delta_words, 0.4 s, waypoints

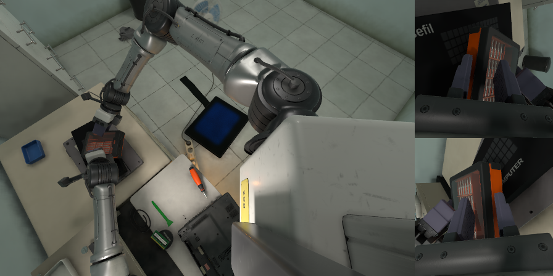R -431 613 274, -55 60 -58, -4 68 73, 31. L -429 615 162, -63 60 50, -6 -68 73, 33. Base. Camera 728, 0 93 36, 100 0 0

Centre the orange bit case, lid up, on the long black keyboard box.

R left 52 down 12 near 19 tipnear 3 ccw 1 tipleft 2 close 3 L left 47 down 9 away 8 tipaway 1 tipleft 2 close 3
